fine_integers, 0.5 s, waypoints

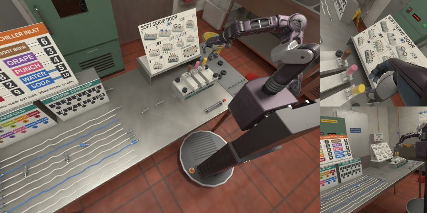R 450 53 1081, 2 -3 -100, 70 71 -1, 20, tips 13 23 104, 20 55 105, 5 56 105, -8 34 55, -18 33 50. Base. Camera -188 572 1703, 48 -18 -86, -29 -96 4
44978,5252,108095,11761,28815,-293,2039,1309,2261,10371,1990,5527,10501,517,5593,10451,-847,3385,5514,-1765,3279,5000,0,0,0

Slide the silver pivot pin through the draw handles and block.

44864,5259,108139,11761,28812,-289,2039,1267,2222,10491,1978,5582,10508,509,5553,10550,-847,3384,5462,-1789,3281,4965,-8007,5,-19
